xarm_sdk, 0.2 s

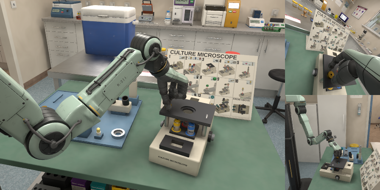R 479 -480 169, 1 -2 -100, 58 -81 2, 0, tips 3 44 149, 36 68 150, 8 54 85, -14 50 75. Camera -233 -367 561, 89 -2 -45, -1 -100 3
arm.set_servo_cartesian([478.7, -479.7, 168.8, 179.0, 0.1, 35.7])
arm.set_gripper_position(0)
arm.move_thumb(3.5, 43.6, 148.7)
arm.move_index(35.8, 67.5, 149.8)
arm.move_middle(8.4, 53.7, 84.8)
arm.move_ring(-13.6, 50.1, 75.1)

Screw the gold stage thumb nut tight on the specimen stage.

arm.set_servo_cartesian([478.8, -479.6, 168.7, 179.0, 0.1, 35.7])
arm.move_thumb(13.5, 49.6, 148.7)
arm.move_index(30.8, 59.5, 147.8)
arm.move_middle(8.4, 53.6, 84.9)
arm.move_ring(-13.5, 50.1, 75.2)
